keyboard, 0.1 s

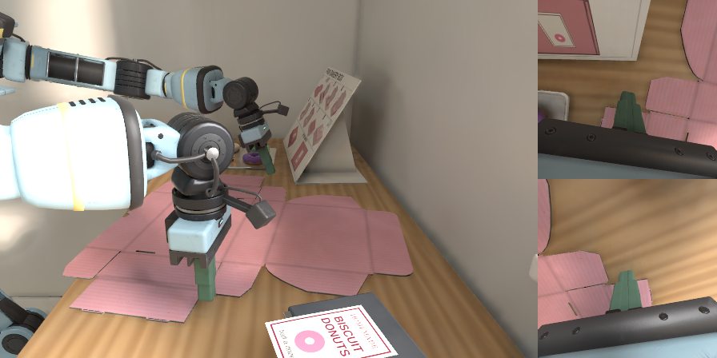R -85 332 450, 0 100 0, -17 0 -99, 0. L 5 331 961, 36 93 -8, -18 -1 -98, 0. Base. Camera 368, 0 35 94, 100 0 0

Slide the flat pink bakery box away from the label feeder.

R> a1 f5 L> f4
